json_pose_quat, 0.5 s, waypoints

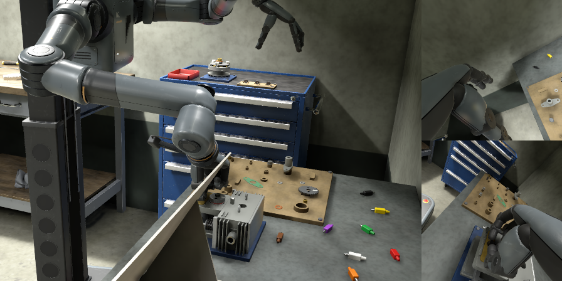R 446 -486 77, 0 5 -100, 33 94 5, 1, tips 17 34 107, 25 58 109, 6 44 74, -13 40 66. L 607 -13 363, 0 0 -100, -100 0 0, 96, tips 17 13 122, 29 -106 123, 6 -107 125, -18 -107 121. Base. Camera 523 -1417 522, -7 95 -32, 99 9 4
{"right": {"position": [0.446, -0.486, 0.077], "rotation": [0.006, -0.168, -0.985, -0.026], "gripper": 0.001, "thumb": [0.017, 0.034, 0.107], "index": [0.025, 0.058, 0.109], "middle": [0.006, 0.044, 0.074], "ring": [-0.013, 0.040, 0.066]}, "left": {"position": [0.607, -0.013, 0.363], "rotation": [0.000, -0.707, 0.707, 0.001], "gripper": 0.096, "thumb": [0.017, 0.013, 0.122], "index": [0.029, -0.106, 0.123], "middle": [0.006, -0.107, 0.125], "ring": [-0.018, -0.107, 0.121]}, "base": [0.000, 0.000, 0.000]}

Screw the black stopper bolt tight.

{"right": {"position": [0.445, -0.485, 0.075], "rotation": [0.009, -0.119, -0.993, -0.024], "gripper": 0.000, "thumb": [0.018, 0.039, 0.106], "index": [0.025, 0.053, 0.107], "middle": [0.006, 0.044, 0.072], "ring": [-0.013, 0.040, 0.064]}, "left": {"position": [0.606, -0.012, 0.363], "rotation": [0.000, -0.707, 0.707, 0.000]}}
